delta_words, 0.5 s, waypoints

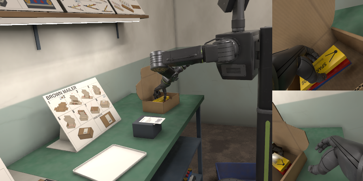R 210 384 1764, -30 68 -67, -86 11 50, 45, tips 12 10 104, 20 68 105, 5 69 105, -8 34 56, -18 33 50. L 123 458 1572, 0 100 0, 78 0 -62, 39, tips 13 -14 104, 20 -66 105, 4 -66 105, -9 -36 47, -18 -35 42. Base. Camera 517, -2 24 97, 100 9 0

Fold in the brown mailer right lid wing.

R left 86 away 20 tipnear 13 cw 5 tipright 6t500500500i500500500m500500499r500500500l500500500 L left 1 down 17 tipaway 0 close 15t500479495i499510499m501511497r500500500l500500500 B500500500
